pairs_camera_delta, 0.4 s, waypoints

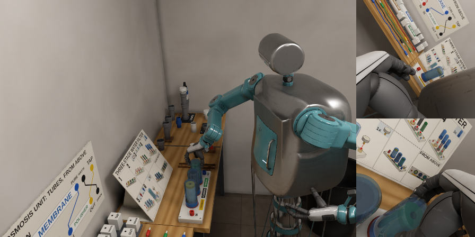R 87 233 1555, 9 90 42, -84 -16 52, 54, tips 16 10 124, 25 79 125, 7 80 125. L 460 300 1149, -39 -39 84, 83 -53 14, 96, tips 15 12 123, 21 -106 124, 4 -106 125. Base. Camera 1017, -9 -90 -42

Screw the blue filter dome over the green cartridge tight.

R: position x=+0 y=-5 z=-3 rotation rx=-1.8 ry=-19.5 rz=-9.6 grip=+9 thumb thumb_x=+0 thumb_y=-5 thumb_z=+0 index index_x=+0 index_y=+7 index_z=+0 middle middle_x=+0 middle_y=+6 middle_z=+0 | L: position x=+0 y=+0 z=+0 thumb thumb_x=+0 thumb_y=+0 thumb_z=+0 | base forward=+0 left=+0 turn_left=+0.0
